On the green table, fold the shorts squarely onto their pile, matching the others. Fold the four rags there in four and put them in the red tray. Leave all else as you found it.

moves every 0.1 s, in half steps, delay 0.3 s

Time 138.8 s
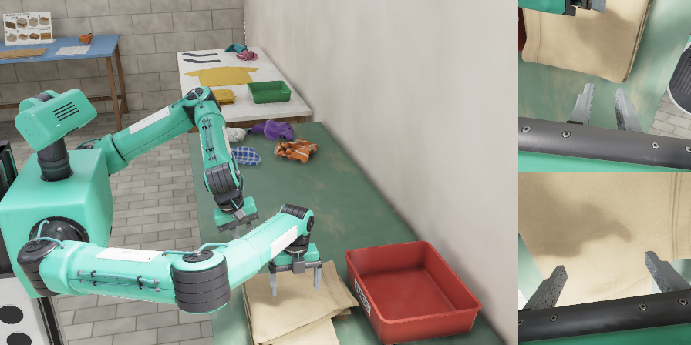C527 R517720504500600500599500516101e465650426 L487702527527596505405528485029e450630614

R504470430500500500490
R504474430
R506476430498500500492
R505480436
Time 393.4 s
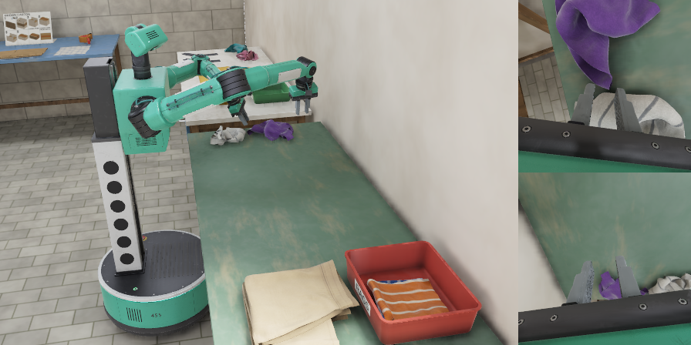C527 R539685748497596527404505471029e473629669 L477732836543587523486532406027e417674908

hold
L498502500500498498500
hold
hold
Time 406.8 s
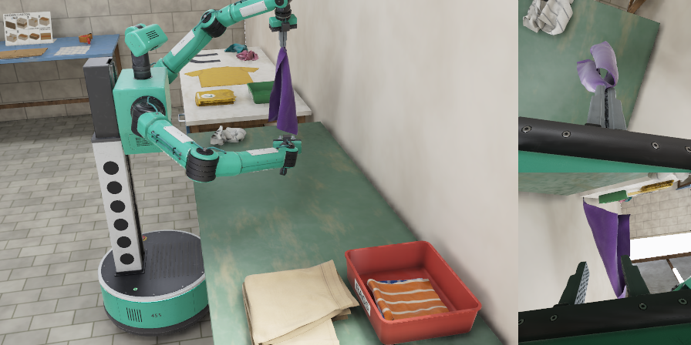C527 R523704726503507600400500503042e447681617 L523626795500596528596493525002e444604822

hold
R493498511498502500500
R487498523498506500500
R484498536498508500500
R479500546498512500500
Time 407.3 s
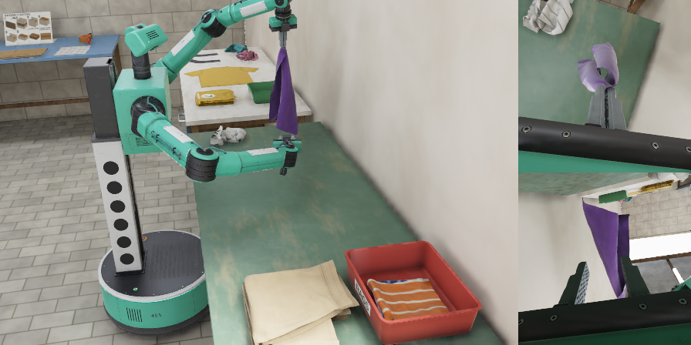C527 R523704726503507600400500503042e447681617 L523626795500596528596493525002e444604822

R475500560496514502500
R470500567496516502500
R469500573494518501500
R467502573494518501500
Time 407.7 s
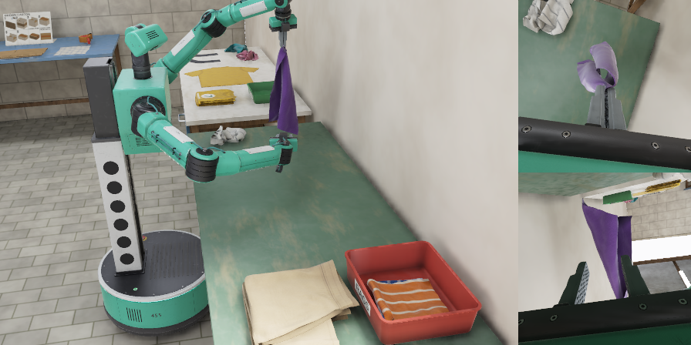C527 R519704734510508599401500510042e447682617 L523626795500596528596493525002e444604822

R467500573496518500500
R470502571496518500500
R470500571496518502500
R470500571496518502500
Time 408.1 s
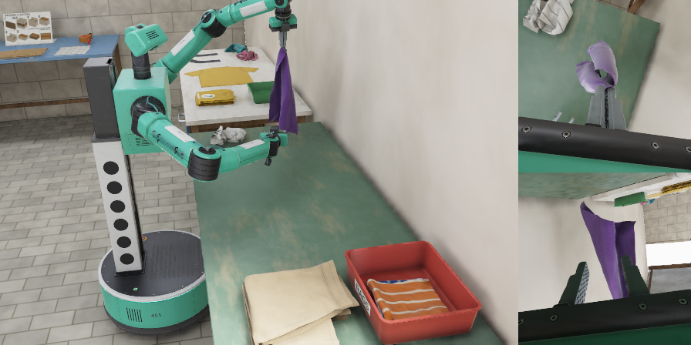C527 R513705749522512597403499523042e450682620 L523626795500596528596493525002e444604822

R468500571494518501500
R470502571494518499500
R469500573496518500500
R470502571496518502500
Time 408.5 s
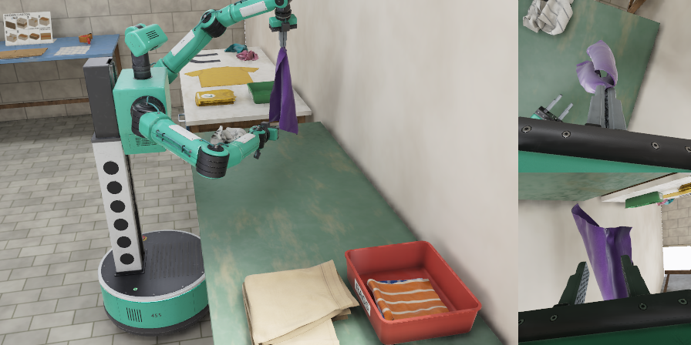C527 R507705763535515593406499535042e458682628 L523626795500596528596493525002e444604822

R471500563496516502500 L496498502
R476500554496514500500
R481500540498510500500
R487500527498506500500
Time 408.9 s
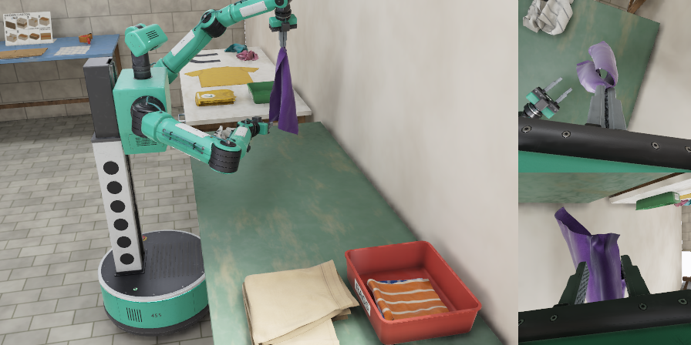C527 R501706778546519587412499547042e468684640 L523626795500596528596493525002e444604822

R492498515e512494519
hold
hold
hold
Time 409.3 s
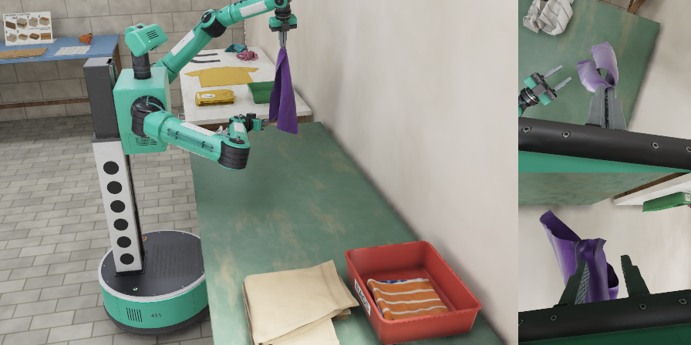C527 R498706785551520583415500552042e472685648 L523626795500596528596493525002e444603822

hold
hold
hold
hold
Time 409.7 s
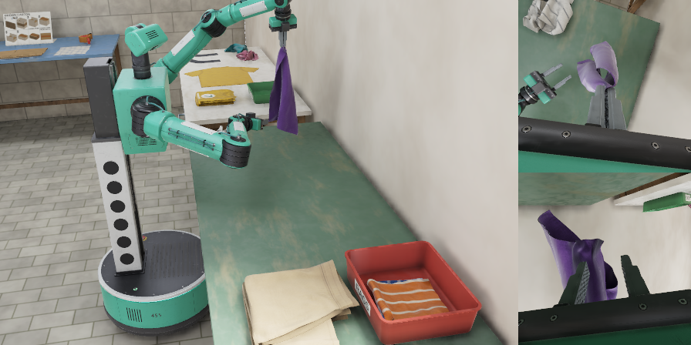C527 R498706786551520583415500552042e473685648 L523626795500596528596493525002e444603822

hold
hold
hold
hold
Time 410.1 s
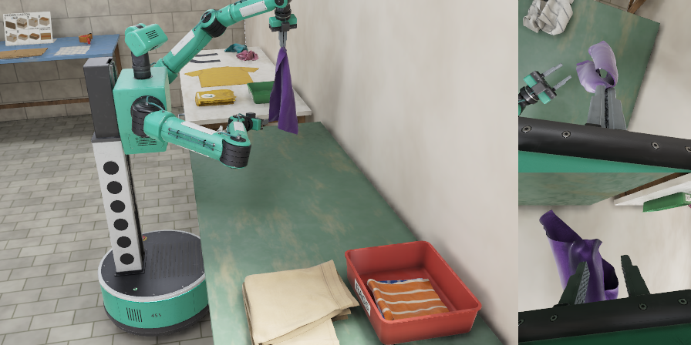C527 R498706786551520583415500552042e473685648 L523626795500596528596493525002e444603822

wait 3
R498500502
R502504502
R507508507
R515514512
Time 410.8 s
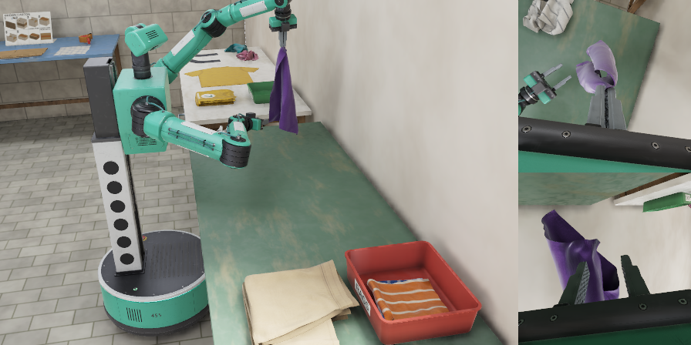C527 R498706786551520583415500552042e472685648 L523626795500596528596493525002e444603822

R520518518500500500497
R523518525
R523516531
R520512533
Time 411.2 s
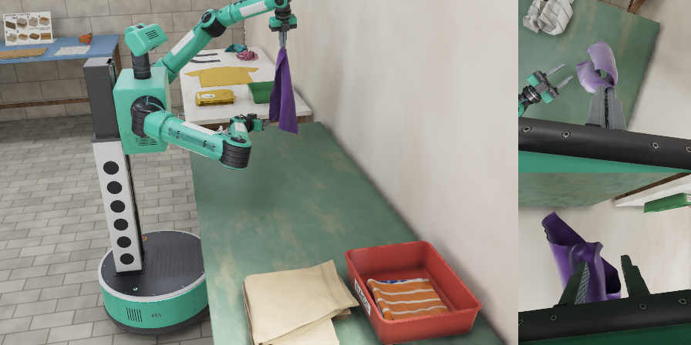C527 R501709787551521583415500552042e473687650 L523626795500596528596493525002e444603822

R516508532500500500496
R513504528
R506502519500500500486
R503500510
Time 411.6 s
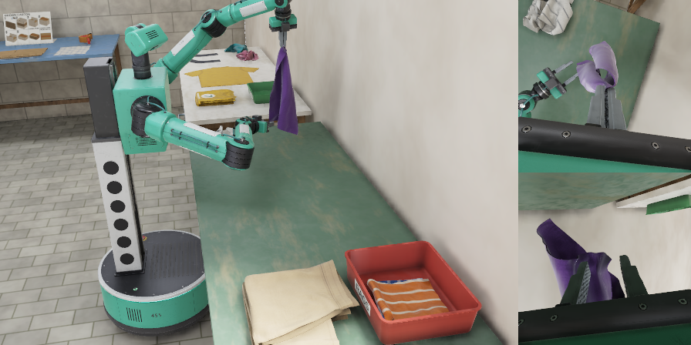C527 R506712794551520583415500552035e476690656 L523626795500596528596493525002e444603822

R499498506498500500487
hold
R500498502500502500495
R500500502
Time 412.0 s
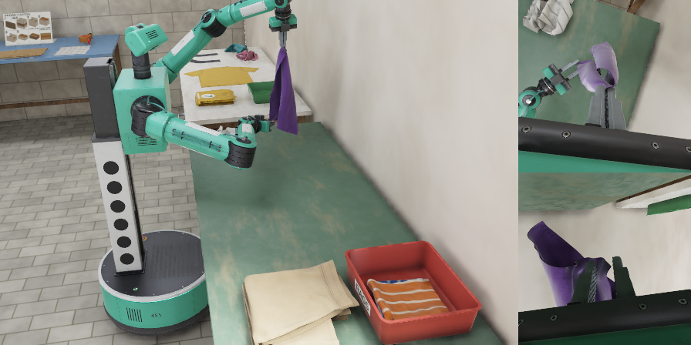C527 R508713797551520583415500552011e477690659 L523626795500596528596493525002e444603822

R500500502500500500500
R498498502e502494500
R496496500e502492500
hold
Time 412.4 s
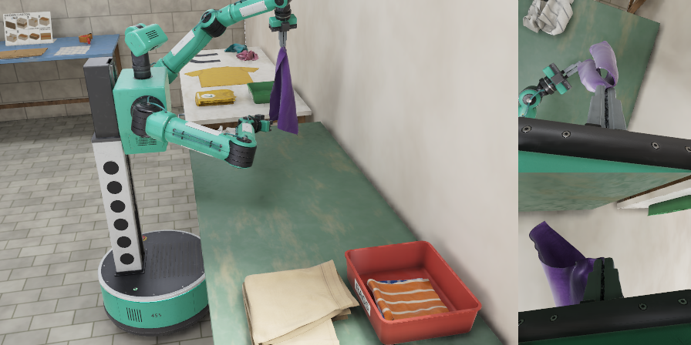C527 R508713797552521583415500553002e477690660 L523626795500596528596493525002e444603822

hold
R498498500
hold
hold
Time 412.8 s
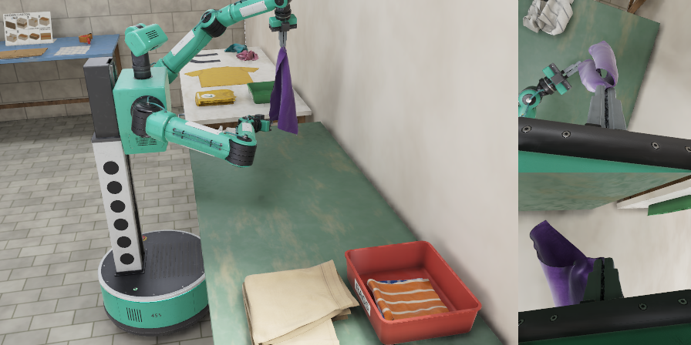C527 R508713797552521583415500553002e477689660 L523626795500596528596493525002e444603822

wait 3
R501494490500496500500 L496502502496500498500
R505490476500490500500 L496506504492502497500
R511484459498484500500 L495512505487504494500
R516480446498480502500 L497516506483504492500
R520476434498474502500 L499520506479504492500
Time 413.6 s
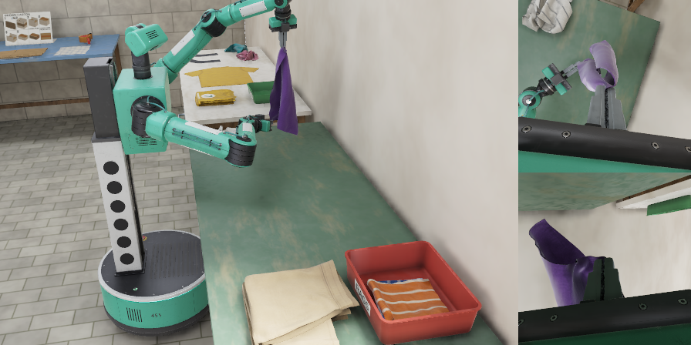C527 R508712795549521585413500550002e476688656 L523627795501597525597492525002e444603825

R523472424498470502500 L499524506475506489500
R526468418498468502500 L499526506473506489500
R527466421496468502500 L499524506473506489500
R527464421494470501500e475426469 L502524504473506489500e493516560
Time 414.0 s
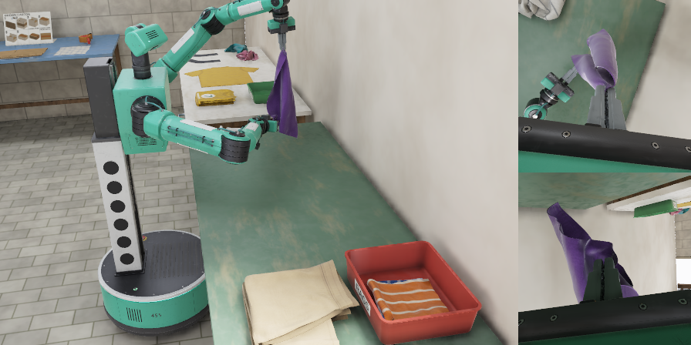C527 R513707781533522592406500534002e471676643 L523631796508599511597490522002e442603838

R528462419492472501500e476434477 L502524502475506489500e494518556
R526462418488476501500 L502522500475506491500e498524554
R528458417484480500500 L504522500473506493500e500528554
R528458417482482500500 L504524502473506493500e502534553
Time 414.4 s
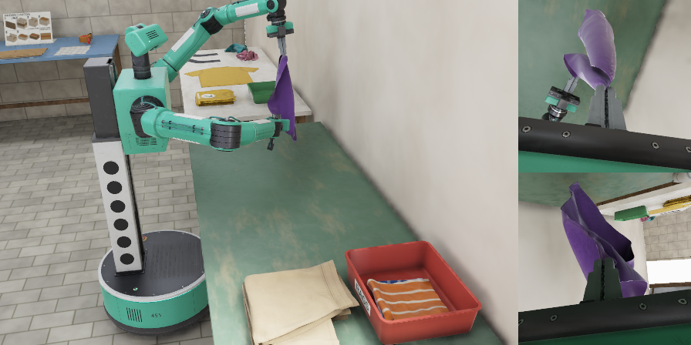C527 R519700764513526596401500513002e465660635 L524637796516598492597486520002e439606852

R528458417480482500500 L504524500473506491500e502536551
R530456419480482500500 L506524501473506491500
R529454425482482500500 L508522499475506493500
R530456433482482500500 L508522501475506493500
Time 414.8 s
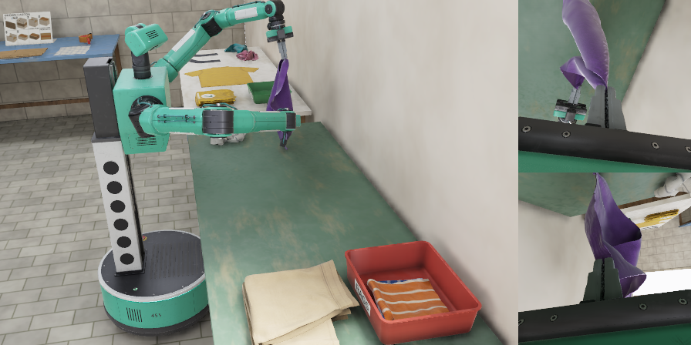C527 R525692746500537593400501500002e460647632 L525642796520594473597484519002e438612863

R529454441478484499500 L508522499473506493500
R528454449472490495500e509472525 L508524501473506491500
R527450455467496490500e505468525 L510522501473506491500
R529448459465498488500e505462529 L510522499473506493500
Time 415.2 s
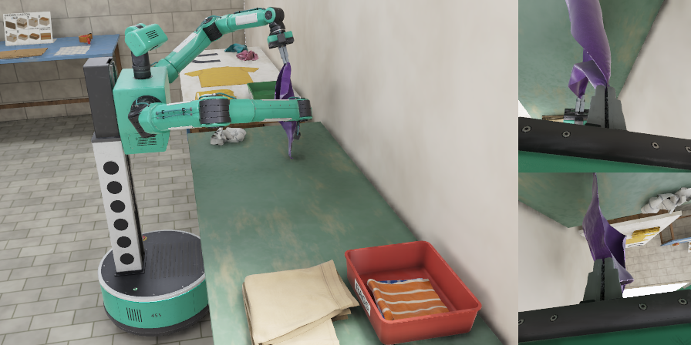C527 R532683730489550586401500488002e459640635 L527647795523586455597483518002e439620873

R531446461465500488500e508464533 L512522497473506493500
R532450465465500488500e512464540 L514522498473504493500
R534456468465500486500e513462546 L516522498473504493500
R535464472465498486500e518468550 L518518498473506491500
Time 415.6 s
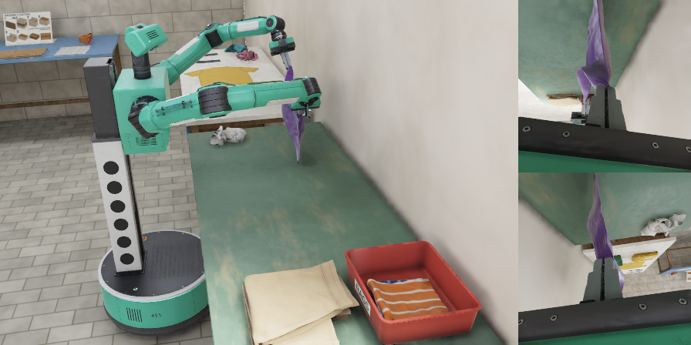C527 R538672721492570571401505485002e459632639 L530652795525574438597481517002e439630880

R537474474465500486500e523480549 L520518498473506491500
R543484479466502484500e521482549 L526516501475506491500
R546492481468504482500e519482548 L530514499477506489500
R550494484468506480500e521488549 L536512498477506489500
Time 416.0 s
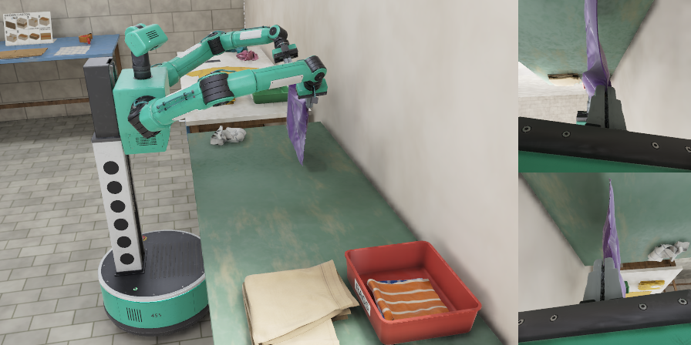C527 R546665715500586552402510483002e461625648 L534657795526559424596479517002e441642885

R556494486468508480500e524498551 L542512501477506489500e537576478
R562494489470508478500 L552510502477506487500e544590467
R565496491470506478500 L558512505477506487500e545580457
R561496495472506481500e531508566 L554508504481506488500e542564451
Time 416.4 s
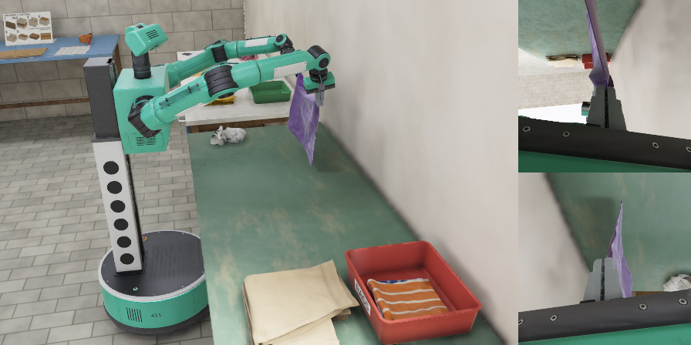C527 R557664711513594530403519484002e465622657 L542660795526543414595475516002e446654883

R552496500476504483500e531520560 L546502503483504490500e538552448
R538498500483504488500e526520549 L536502502489502493500
R526496499489502491500 L524500501493502495500
R512496499495502495500 L510496501496500498500
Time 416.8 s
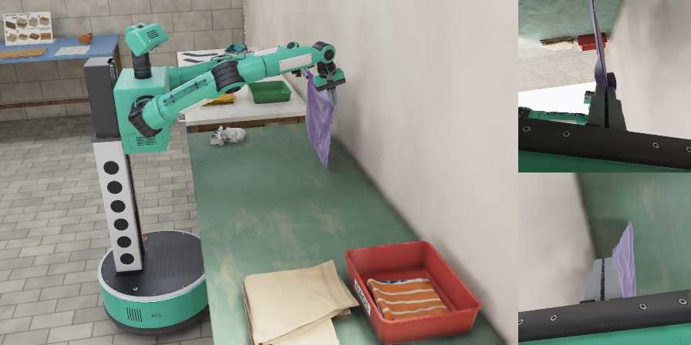C527 R572664710528596509406529483002e470623669 L555662796525527407594470517002e453669875

L500498500
hold
R496498498500500498500
hold
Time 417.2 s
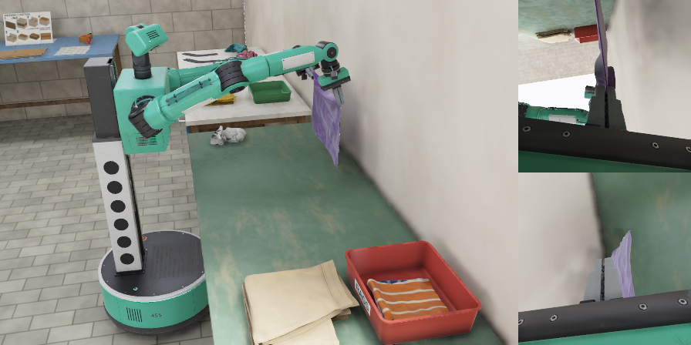C527 R575664710530595506406530483002e471623673 L558662796525525406594469517002e456670871

hold
hold
hold
L498496498
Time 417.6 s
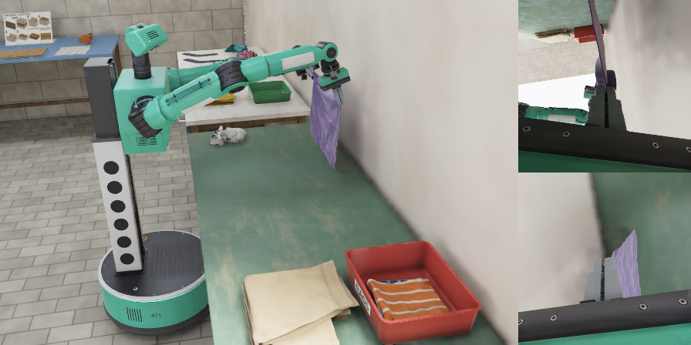C527 R575664710531595506406531483002e471623672 L558662796525525406594469517002e456670871

hold
hold
L496498500
hold
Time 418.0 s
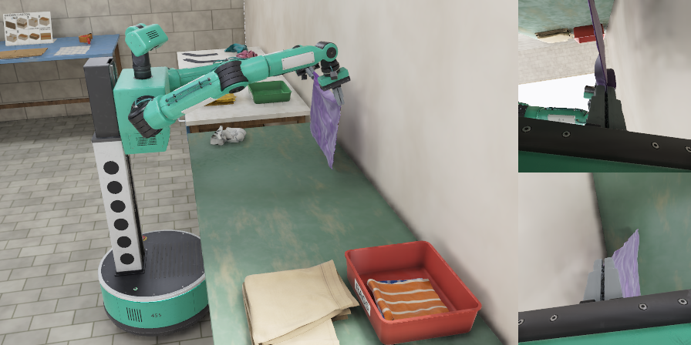C527 R575664710530595506406531483002e471623672 L558662796525525406594469517002e456670871

hold
hold
hold
hold
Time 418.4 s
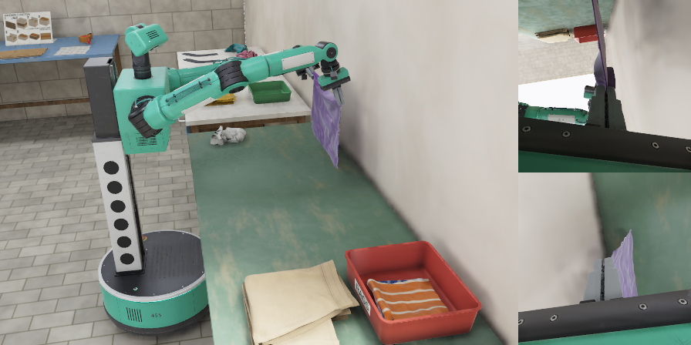C527 R575664710530595506406531483002e471623672 L558662796525525406594469517002e456670871

hold
hold
hold
hold
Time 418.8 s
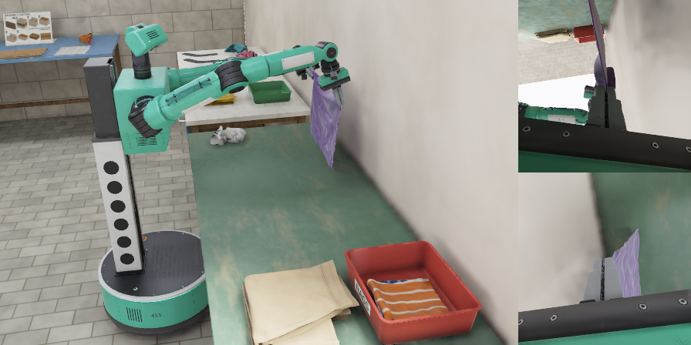C527 R575664710530595506406531483002e471623672 L558662796525525406594469517002e456670871

hold
hold
hold
hold
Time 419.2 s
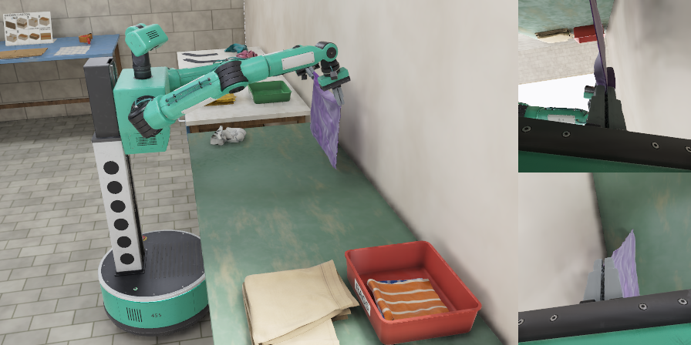C527 R575664710530595506406531483002e471623672 L558662796525525406594469517002e456670871

hold
hold
hold
hold
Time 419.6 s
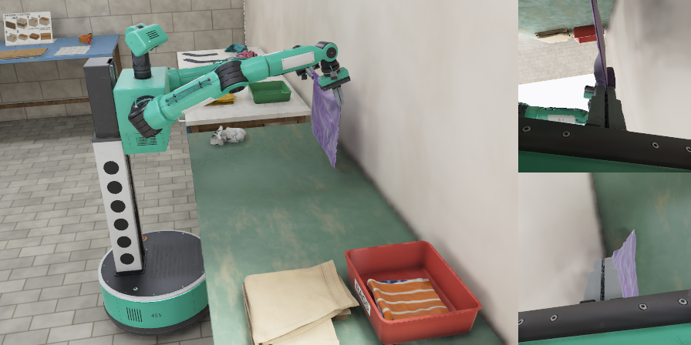C527 R575664710530595506406531483002e471623672 L558662796525525406594469517002e456670871

hold
hold
hold
hold
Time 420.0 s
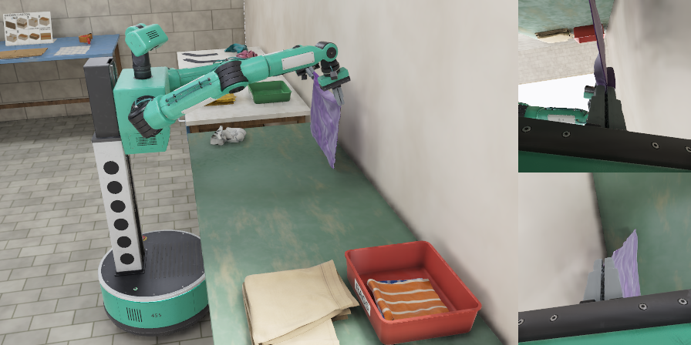C527 R575664710530595506406531483002e471623672 L558662796525525406594469517002e456670871

hold
hold
hold
hold
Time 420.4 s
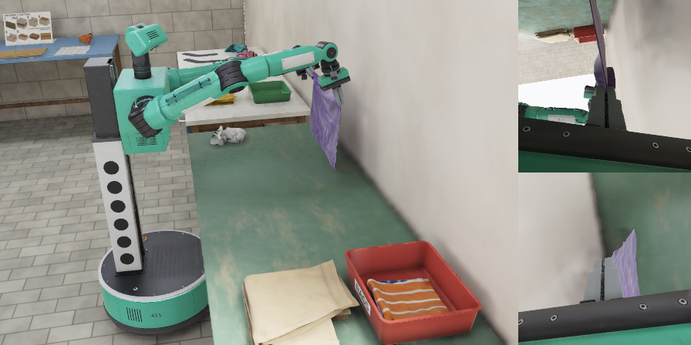C527 R575664710530595506406531483002e471623672 L558662796525525406594469517002e456670871

hold
R498500500500500498500 L502506500500500496500
R500502498500500496500 L506516501503500494500
R502506496501500492500 L510530501507498493500
R500514496501500490500 L510540501509498493500
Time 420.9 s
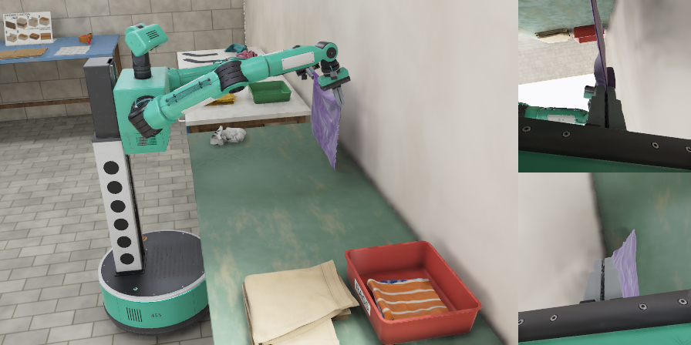C527 R575664710531595506406531483002e471623672 L558662796525525406594469517002e456670871

R498530498501500488500 L506552499513496491500
R496546498504498486500 L500560500515494490500
R486552496504498486500e493520453 L488556499518492488500
R472546495504500486500e489522442 L474546497517492490500
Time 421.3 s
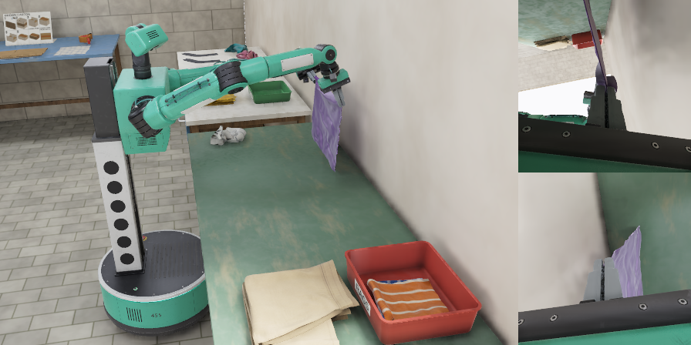C527 R575667710536593506408536484002e470623668 L561670796527528408592464516002e456673870

R453534492501500488500e477512437 L455532493519492490500
R437528491501500488500e470512430 L441528491519492490500
R435530490501498490500e471518434 L437528491517492490500
R441534491501496492500e474520445 L443534491515494492500
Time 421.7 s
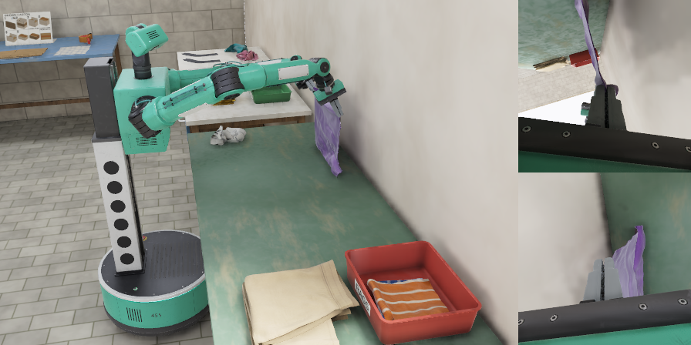C527 R572677709545589508412545484002e465626655 L558681795535537414588455516002e451676878

R447538492501496492500 L447538490515494492500
R449542492501498492500e479524453 L449540490515494492500e474482529
R447540492501498492500e481534452 L449538492515494492500e477476526
R447540490501498492500e481532458 L449540492515494492500e477476522
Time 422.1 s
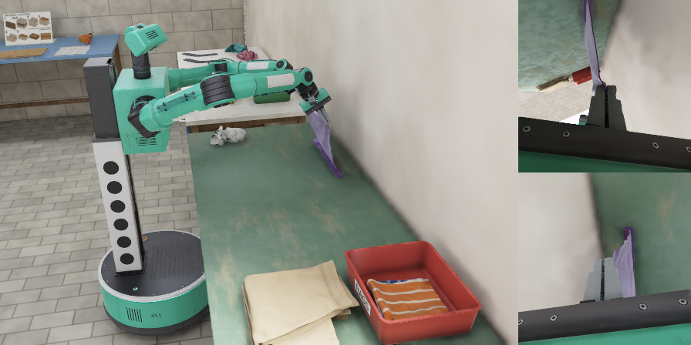C527 R559684707551585509416552483002e458628641 L546688793542544421584447515002e443673888

R449542490499496492500 L449542492515494492500e480478520
R451544492499496494500e484534466 L451542492515496494500e486478515
R450544494498496496500e486548464 L453542492513496493500e491476511
R451548490498498496500 L453548490515496494500
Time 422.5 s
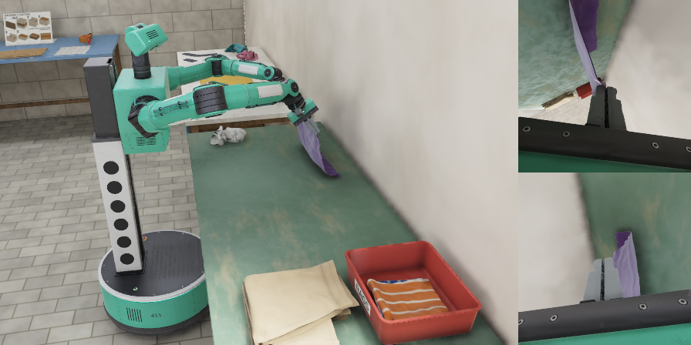C527 R549693704556582510420557482002e453634632 L535697791549550428579441513002e437668894

R453544492499498494500 L453544490515496494500
R451548492499496494500e485546470 L453546492515494494500
R450548494e485550470 L452548494513494493500
R451546492500496496500e483540474 L453546492513496495500
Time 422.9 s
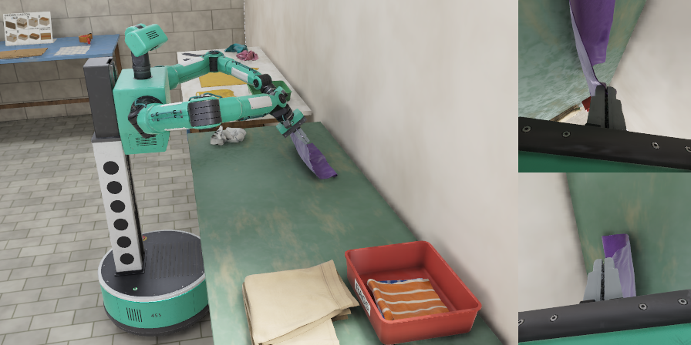C527 R539702703559580510423560480002e449642624 L526706789553554435576436509002e435663896

R451544492498496496500e482534478 L451544492513498495500e495556505
R449544492496496498500e482542478 L451542492515498496500e492576503
R449546492496496500500 L451542492515498496500e489584505
R449544492496496500500 L451540492512498497500e490576499
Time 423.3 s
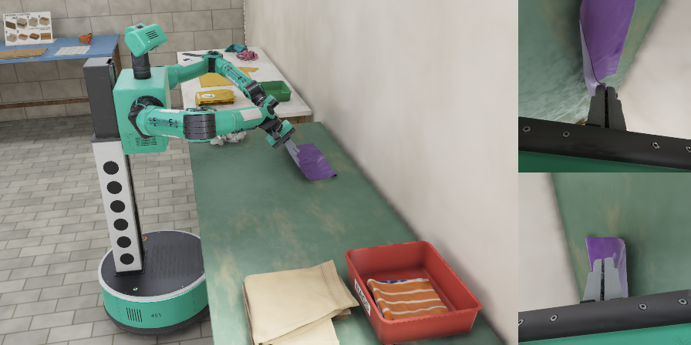C527 R529713701562578512425563478002e445651618 L516716788557558442573432505002e434669897

R449544492496496500500 L449542492512498497500e488576497
R449544492498496500500e480536482 L449540492513498495500e487580492
R447544492498494502500e478544481 L449538490512498497500e485580492
R445544492496494502500 L449538490514500498500e485574488
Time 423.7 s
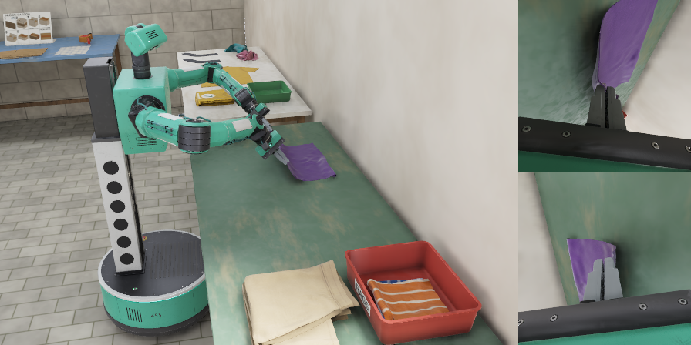C527 R519722699562577511427563474002e441657614 L505725786559562449572431499002e431686898

R447540492496496502500 L451536492514502498500e489552489
R449540492496496502500 L451534492514502500500e493544489
R453536492496496504500 L455530493512502501500e494542485
R456530495498496504500e483528490 L460526493510500501500e495534487
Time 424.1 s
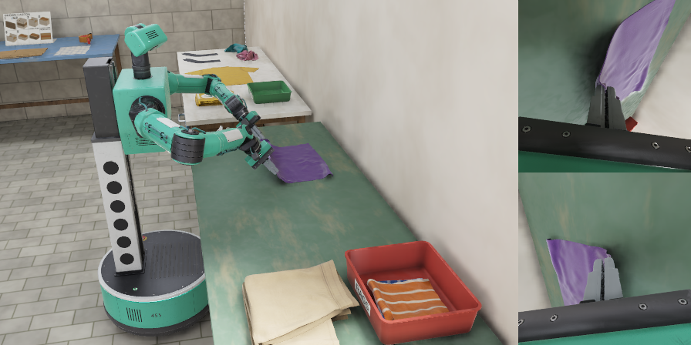C527 R508732697561578511427561470002e436664610 L495734784561565455571429493002e428700896

R468520496498498502500 L472518497508500499500e497520492
R476516495498498502500 L480512498506502499500e501510494
R488506499 L488506499
hold
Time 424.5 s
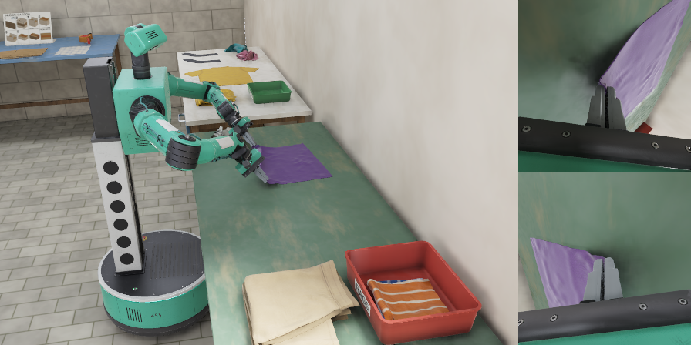C527 R499739696559580511426559467002e432669607 L486740783560569460571431487002e427707894

hold
hold
hold
hold
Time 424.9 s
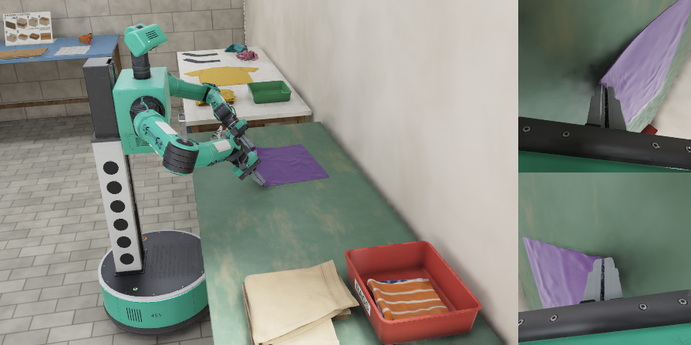C527 R497741695559580511426559466002e432669607 L485741782560570461570431485002e427708893

hold
R494504499500500500510 L496502502502496504510
R490510499500500502514 L494504499505496509516
R488510499499500506500 L491506495511496513500
R488504499497500510504 L487508492514498518500
R486498498497500512500 L481508490516498520500
R480496498496500514500 L475506489516500522500
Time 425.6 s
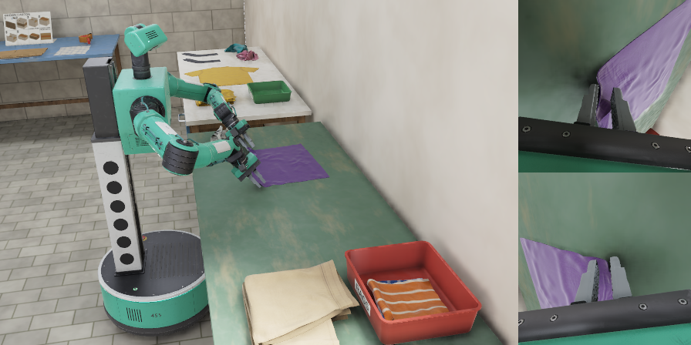C527 R495743695556582510425556466020e431670607 L483743782556576466576437484018e429708891

R476496497498500516500 L469502488517500524500e544482465
R474494497498500518500 L467500488517500524500e545480463
R474490497496500520500 L467496488517500524500e543480461
R476486497495500522503 L469492490515502526503
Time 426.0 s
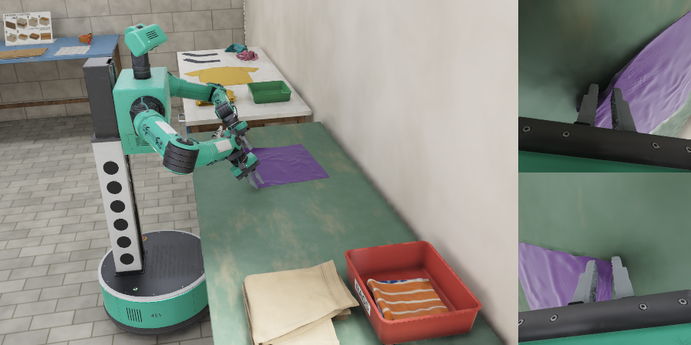C527 R492743694549587509420549465020e432669607 L479744779545586475584450478018e438705885

R482474498497502522500 L474478495513500524500
R486466498498504520500 L480468498512498521500
R496464502498504514500 L490464499506496515500
R505468505497502510505 L502464504503492510505
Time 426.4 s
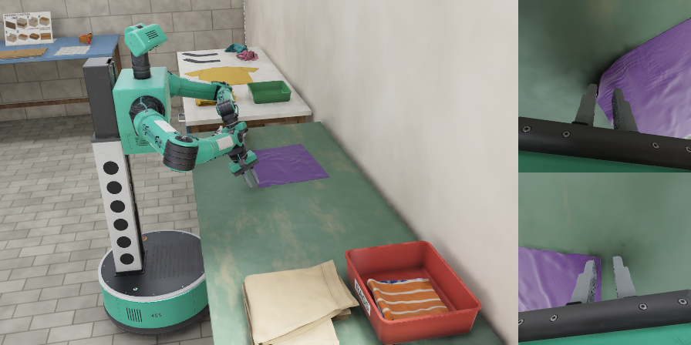C527 R488740693535593507414535464023e432666607 L473742777528595485591468473021e446701877

R519462510497502510500 L511456507501488508500
R527452513498504514506 L519444510503484510506
R537448514498506518500e545466531 L527438513505478513500
R544452517498508520500 L532444518504476515503
